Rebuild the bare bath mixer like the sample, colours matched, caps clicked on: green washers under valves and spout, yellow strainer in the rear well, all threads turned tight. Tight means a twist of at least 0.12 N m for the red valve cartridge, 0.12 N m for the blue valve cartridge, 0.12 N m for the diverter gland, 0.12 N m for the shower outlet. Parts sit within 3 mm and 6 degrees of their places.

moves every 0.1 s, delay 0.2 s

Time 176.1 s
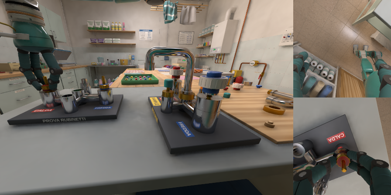C520 R429518324497600501403497523020t500481646i512517647m488519647e506459322 L395474207500600499579501562126t500575645i512426647m488426647e400440137 E462520

R500499500500507500500t500538475i500471484m500469484
R500499500500529500500t500537476i500471485
R499499500500549500500t500532482i500475489m500473488
R499499500500557500500t500527486i500479491m500477490
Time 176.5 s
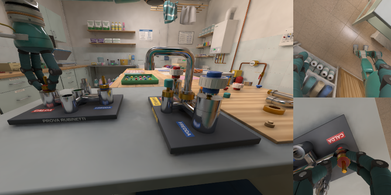C520 R429518324497600501406497533016t500484644i512515646m488517646e505459322 L395474207500600499579501562126t500575645i512426647m488426647e400440137 E462520

R499499500499559500500e496493496
R499499500499559500500t500528485i500478490m500476490
R500499500500559500500
R500499500500559500500t500527486i500479491m500477491
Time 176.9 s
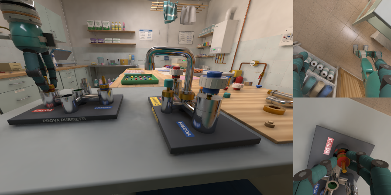C520 R428518324499600503462497593016t500483645i512515646m488517646e504457321 L395474207500600499579501562126t500575645i512426647m488426647e400440137 E462520

R500499501499559500500t500530483i500477489m500475489
R501499501499559500500t500533480i500474487m500472486
R501499501500559500500t500537476i500471485m500469484
R501499500500558500500
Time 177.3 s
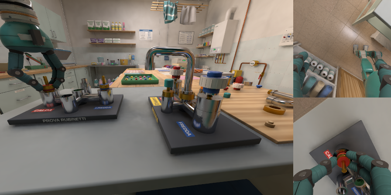C520 R428518324502600503548496588016t500483645i512515646m488517646e502456319 L395474207500600499579501562126t500575645i512426647m488426647e400440137 E462520

R501499500499558500500
R502499500499559500500
R502499500500559500500
R502499499500559500500
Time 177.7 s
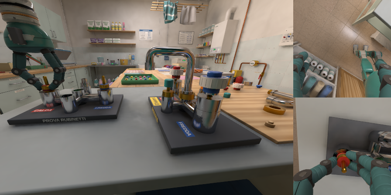C520 R428518325504600501598496519016t500483645i512515646m488517646e500456318 L395474207500600499579501562126t500575645i512426647m488426647e400440137 E462520

R502499499499558501500
R502499499499558501500e504495503
R501499499499559500500
R501499498499559500500
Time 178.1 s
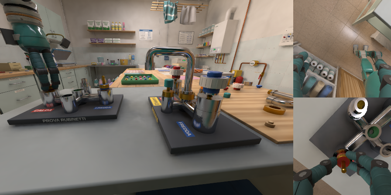C520 R428518325502600498577497436016t500483645i512515646m488517646e501455318 L395474207500600499579501562126t500575645i512426647m488426647e400440137 E462520

R501499498500558500500
R501499498500558500500
R501499498500559500500
R500498498499559501500e504489501
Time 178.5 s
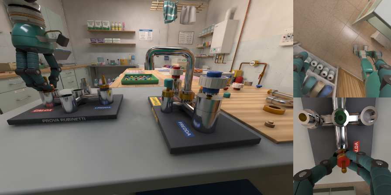C520 R429518325501600497499497400016t500483645i512515646m488517646e502453319 L395474207500600499579501562126t500575645i512426647m488426647e400440137 E462520

R500498498499559501500
R500498498500559500500
R499498498500551500500
R499498499500529500500
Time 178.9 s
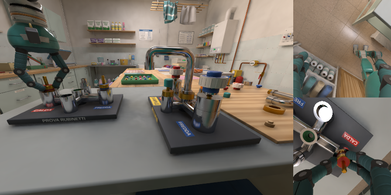C520 R429518324497600498422497437016t500483645i512515646m488517646e504449319 L395474207500600499579501562126t500575645i512426647m488426647e400440137 E462520

hold
hold
R499498500500500500500t500534479i500474487m500472486
Rt500517493i500488495m500487495
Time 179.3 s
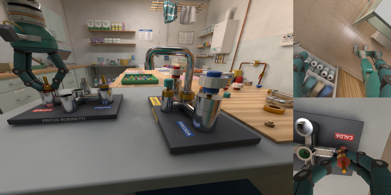C520 R429518324497600499405497470016t500483645i512515646m488517646e504448319 L395474207500600499579501562126t500575645i512426647m488426647e400440137 E462520

Rt500499500i500501500m500500501
Rt500498500i500502500m500502500
Rt500498500i500503500m500503500
Rt500498499i500503500m500504499
Ri500503500
R501501500500500500500t500499499m500502500
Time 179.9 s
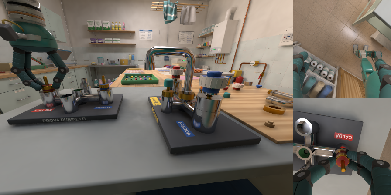C520 R429518324497600499405497470022t500479645i512517646m488519647e504447319 L395474207500600499579501562126t500575645i512426647m488426647e400440137 E462520

hold
R500501500500485500500t500499500i500502500
R500500501500464500500t500499501i500502500
R500500501500452500500t500498501i500502500m500501500
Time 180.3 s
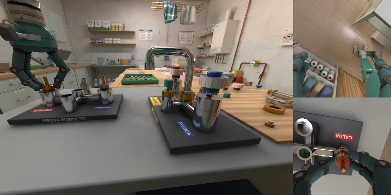C520 R429518324497600499405497470026t500478644i512520646m488522646e504447319 L395474207500600499579501562126t500575645i512426647m488426647e400440137 E462520

R499499501500449500500
R499500500501449500500
R499500500501449500500
R499500501501449500500i500501500
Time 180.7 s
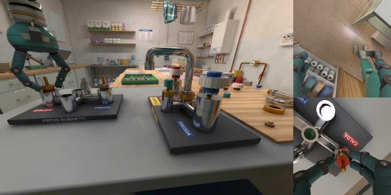C520 R429518325498600497442497419029t500476645i512522646m488523646e504450319 L395474207500600499579501562126t500575645i512426647m488426647e400440137 E462520

R499500501500449500500
R499500500500449500500
R499500500501448500500
R500500499501448500500
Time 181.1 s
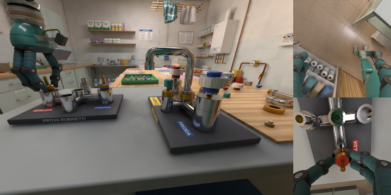C520 R428518325501600497515497401030t500476645i512523646m488523646e502453319 L395474207500600499579501562126t500575645i512426647m488426647e400440137 E462520

R500500499500449500500
R500500499500449500500
R499500500501450500500
R499500499501464500500
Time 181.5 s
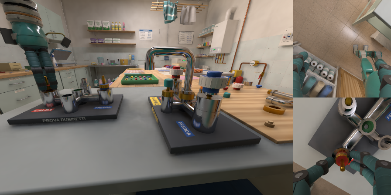C520 R428517324503600498580497440030t500476645i512523646m488523646e501455318 L395474207500600499579501562126t500575645i512426647m488426647e400440137 E462520

R500500499500484500500
hold
hold
Rt500501500i500499500m500499500
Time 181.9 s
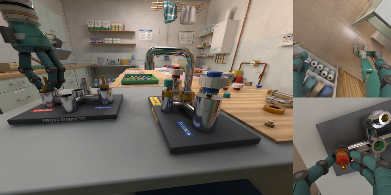C520 R428518324503600500599497487030t500476645i512523646m488523646e501456318 L395474207500600499579501562126t500575645i512426647m488426647e400440137 E462520

Rt500505500i500496500m500496500
hold
Rt500505500i500496500m500496500
Rt500499500i500496500m500496500
Rt500499500i500496500m500496500
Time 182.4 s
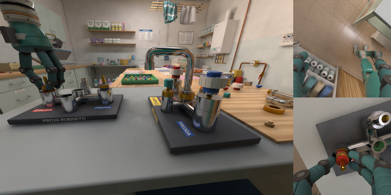C520 R428518324503600500599497487024t500479646i512520646m488520646e501456318 L395474207500600499579501562126t500575645i512426647m488426647e400440137 E462520

Ri500501500m500496500
Ri500501500m500495500
Rt500503499i500498499m500499499
Rt500518493i500486495m500489495
R500500501500501500500t500524489i500481493m500483492
R500499501500516500500t500521490i500484494m500484493
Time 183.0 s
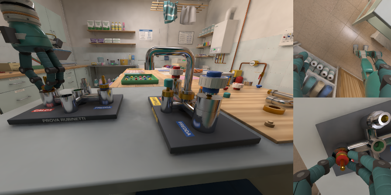C520 R428518324503600500599497487022t500479646i512519646m488516647e501456318 L395474207500600499579501562126t500575645i512426647m488426647e400440137 E462520

R500499501500536500500t500524488i500481492m500481492
R499499501500547500500t500527487i500479492m500479491
R499499501500550500500i500479491e500493498
R499499501500551500500t500527486i500478490m500478490
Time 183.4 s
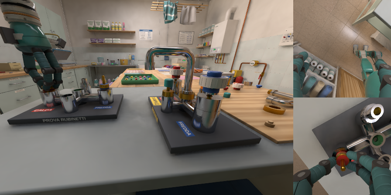C520 R428518324503600499595497470017t500481645i512516646m488515646e501456318 L395474207500600499579501562126t500575645i512426647m488426647e400440137 E462520

R500499501499551501500
R500499501499551501500
R500499501500551500500t500529484i500476489m500477489
R499499501500551500500t500526487i500478491m500479491
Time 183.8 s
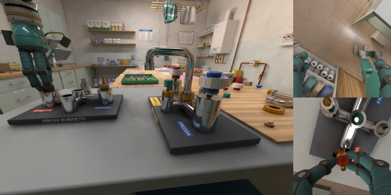C520 R428518325502600498549497413017t500482644i512516646m488515646e501454318 L395474207500600499579501562126t500575645i512426647m488426647e400440137 E462520

R499499501500551500500t500528485i500476489m500477489
R499499501500551500500t500532482i500473487m500474487
R499499501500551500500t500535478i500471485m500471485
R499499501500536501500i500470485
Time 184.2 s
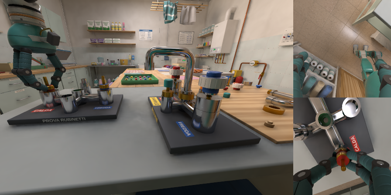C520 R428518325499600497466497406016t500482644i512516646m488514646e502452319 L395474207500600499579501562126t500575645i512426647m488426647e400440137 E462520

R501499499500516500500i500468484m500478488
Rt500535478i500467482m500486492
Ri500464480m500500501
Rt500529483i500468485m500496499
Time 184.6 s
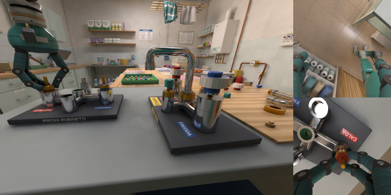C520 R428518326497600499425497434007t500484644i512518646m488498638e503450319 L395474207500600499579501562126t500575645i512426647m488426647e400440137 E462520

Rt500514494i500484495m500498499
Rt500499500i500499500m500499499
Rt500498500i500501500m500502499
Rt500498500i500502500m500504500
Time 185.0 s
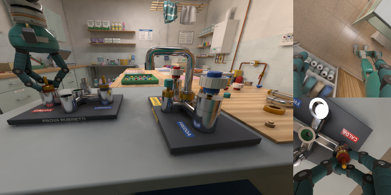C520 R428518326497600498424497435006t500484644i512520647m488493637e503450319 L395474207500600499579501562126t500575645i512426647m488426647e400440137 E462520

Rt500498500i500504500m500505501
Rt500491500i500509500m500521506
Rt500484500i500510499m500534509
Rt500487501i500507500m500542510
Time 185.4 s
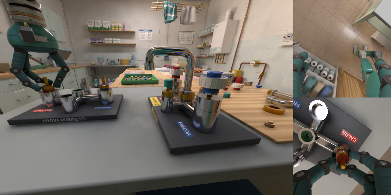C520 R428518325498600499424497435013t500479645i512523647m488496636e503450319 L395474207500600499579501562126t500575645i512426647m488426647e400440137 E462520

R500503500499500500500t500495501m500543509
R499504500i500501500m500532505
R499492501m500502501
R501481500m500490500
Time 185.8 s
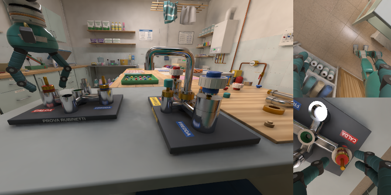C520 R428518325498600498424497435052t500466646i512531647m488539647e503450319 L395474207500600499579501562126t500575645i512426647m488426647e400440137 E462520

R503469500500498500500m500488500
R506459501500495500500
R522460504500492500500
R543469508500490500500
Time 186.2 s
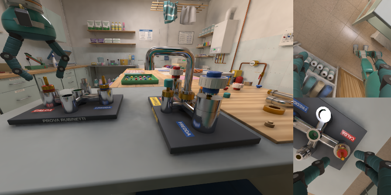C520 R429508325497600498425497433048t500467646i512531647m488533647e504447318 L395474207500600499579501562126t500575645i512426647m488426647e400440137 E462520

R557481512500489500500
R562491514500489500500
R564497513500489499500
R564499513500489499500e562495513
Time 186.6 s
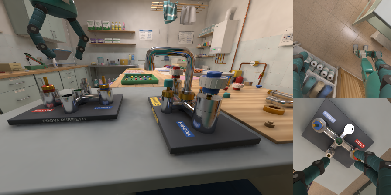C520 R448496329497600498436497423047t500467646i512531647m488532647e521437325 L395474207500600499579501562126t500575645i512426647m488426647e400440137 E462520

R564499513500489499500e562498507
R564499513500488499500e561499502
R564500513500488499500
R564496513500489500500
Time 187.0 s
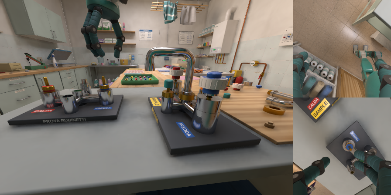C520 R476496335498600498450497413047t500467646i512531647m488532647e549435331 L395474207500600499579501562126t500575645i512426647m488426647e400439137 E462520

R565499513500489499500
R564498513500489499500
R563499513500489499500
R563499513500489499500
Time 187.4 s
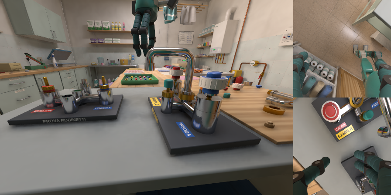C520 R504495340498600498466497406047t500467646i512531647m488532647e576438328 L395474207500600499579501562126t500575645i512426647m488426647e400440137 E462520

R563505513500489499500
R560514513500489499500
R556526512500488499500
R550537510500488499500
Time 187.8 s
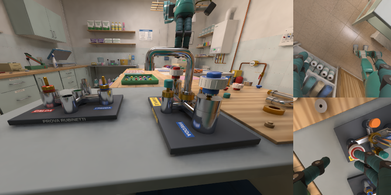C520 R532496346499600497482497402047t500467646i512531647m488532647e598442318 L395474207500600499579501562126t500575645i512426647m488426647e400440137 E462520

R546542510500489499500e523509479
R543541509500489499500
R536534508501490500500
R529527506501492500500
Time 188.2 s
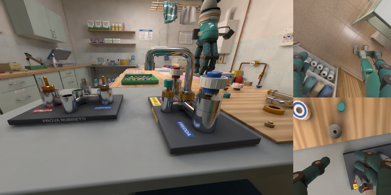C520 R554512350500600496500496400047t500467646i512531647m488532647e611445307 L395474207500600499579501562126t500575645i512426647m488426647e400439137 E462520

R517517503500495500500
R506506501
hold
hold
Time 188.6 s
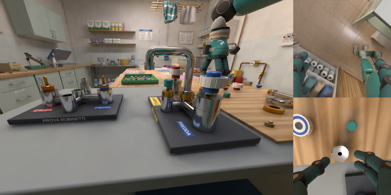C520 R564522352500600497510497401047t500467646i512531647m488532647e615447302 L395474207500600499579501562126t500575645i512426647m488426647e400440137 E462520

R500500500
hold
R500504502
R500510504
R500515504
R501517502
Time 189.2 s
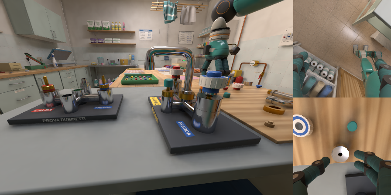C520 R564522353500600497510497401047t500467646i512531647m488532647e615447303 L395474207500600499579501562126t500575645i512426647m488426647e400440137 E462520

R500515501
R500511500
R500506500
hold
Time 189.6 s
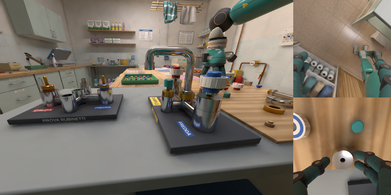C520 R564529354500600497510497401047t500467646i512531647m488532647e614447305 L395474207500600499579501562126t500575645i512426647m488426647e400440137 E462520

hold
Rt500502500i500498500m500498500
Rt500505500i500495500m500495500
Rt500505500m500495500
Rt500506500i500495500m500495500
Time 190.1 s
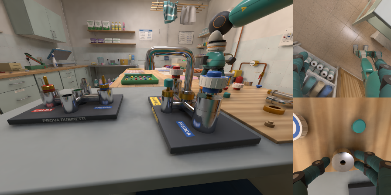C520 R564531354500600497510497401047t500468646i512531647m488531647e613447305 L395474207500600499579501562126t500575645i512426647m488426647e400440137 E462520

Rt500506500i500495500m500495500
Rt500501500i500495500m500499500
Rt500505498i500497499m500496499
Rt500511496i500493497m500491497
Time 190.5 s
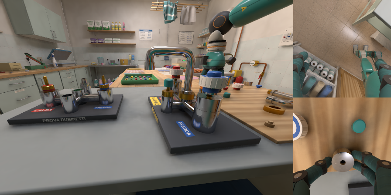C520 R564531354500600497510497401036t500473646i512526647m488527647e613447305 L395474207500600499579501562126t500575645i512426647m488426647e400440137 E462520

Rt500518494i500489496m500487496
R500495500i500488496
R500488500i500488497
R495478499m500487497
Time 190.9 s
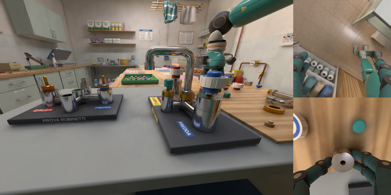C520 R564531354500600497510497401034t500474645i512525646m488526646e613447305 L395474207500600499579501562126t500575645i512426647m488426647e400440137 E462520

R487469496
R473462493500498500500
R460458490500494500500
R453457488500490499500
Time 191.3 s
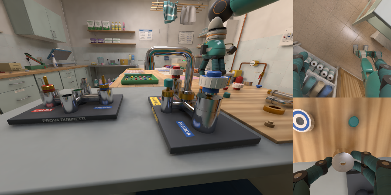C520 R560520353500600497510497401034t500475645i512525646m488526647e614446304 L395474207500600499579501562126t500575645i512426647m488426647e400440137 E462520

R451458487500487500500
R449462486499486500500
R447466486499486500500e464488526
R442479486500485500500e458486526
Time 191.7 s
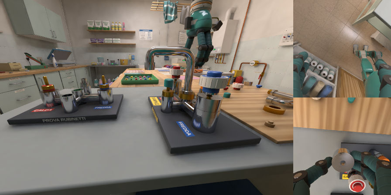C520 R540501348501600498526497403034t500475645i512525646m488526647e607444312 L395474207500600499579501562126t500575645i512426647m488426647e400440137 E462520

R438493484500485500500e454488525
R437504483500486500500e448492524
R436506484500486501500e446495521
R437507484500485501500e443496517
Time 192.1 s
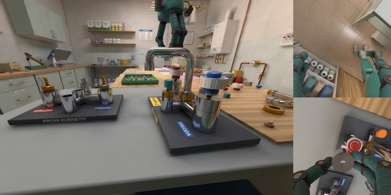C520 R514494341502600497547497412034t500475645i512525646m488525647e589439323 L395474207500600499579501562126t500575645i512426647m488426647e400440137 E462520

R437507483500485500500e441498513
R437506484500486500500e438499508
R436507484500486501500e438502504
R436506483500486501500e437504498
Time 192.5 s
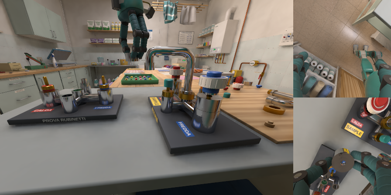C520 R486497334503600498565496424034t500475645i512525646m488525647e563437331 L395474207500600499579501562126t500575645i512426647m488426647e400440137 E462520

R437506483500485501500e439505493
R437507484500485501500e438508488
R437507484500486500500e438508481
R441506484500486500500e441510477
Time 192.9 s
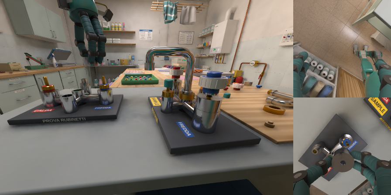C520 R458500327503600498580496440034t500475645i512525646m488525647e535439330 L395474207500600499579501562126t500575645i512426647m488426647e400440137 E462520

R446505486501486501500
R456505489501488501500
R467502492501490501500
R481502495500494501500
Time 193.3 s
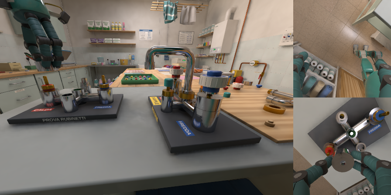C520 R433502320504600499591496458034t500475645i512525646m488525647e509443321 L395474207500600499579501562126t500575645i512426647m488426647e400440137 E462520

R493501498
hold
R500499501
hold
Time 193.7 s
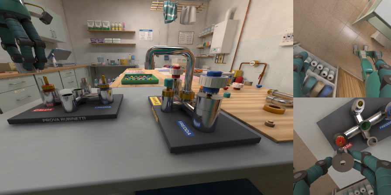C520 R426503318503600499594497465034t500475645i512525646m488525647e499446314 L395474207500600499579501562126t500575645i512426647m488426647e400440137 E462520

R500500500
R502502507
R505505517498500501500
R505506518
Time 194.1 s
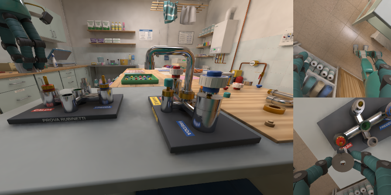C520 R426503319503600499594497465034t500475645i512525646m488525647e499446314 L395474207500600499579501562126t500575645i512426647m488426647e400440137 E462520

R503506512
R501506505
R500506501
R500507500
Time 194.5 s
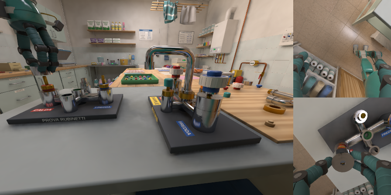C520 R428506325502600497594497465034t500475645i512525646m488525647e501448316 L395474207500600499579501562126t500575645i512426647m488426647e400440137 E462520

R500511500
R500514500
R500515500
R500514500
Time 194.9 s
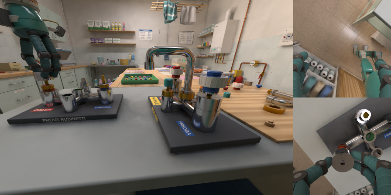C520 R428510325502600497594497465034t500475645i512525646m488525647e501450317 L395474207500600499579501562126t500575645i512426647m488426647e400440137 E462520

R500512500
R500509500
R500506500
R500503500
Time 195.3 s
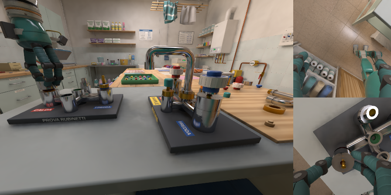C520 R428516325502600497594497465034t500475645i512525646m488525647e501453318 L395474207500600499579501562126t500575645i512426647m488426647e400440137 E462520

hold
R500500500
hold
Rt500514495i500490497m500488496
Rt500507498i500495499m500494498
Rt500499500i500501500m500501500
Rt500498500i500502500m500502500
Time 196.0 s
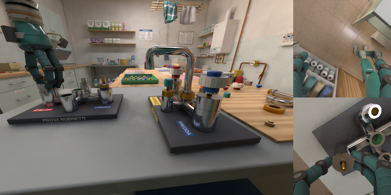C520 R428517325502600497594497465034t500475645i512525646m488525647e501454318 L395474207500600499579501562126t500575645i512426647m488426647e400440137 E462520

Rt500497500i500503500m500503500
Rt500497500i500504500m500504500
Rt500497500
hold
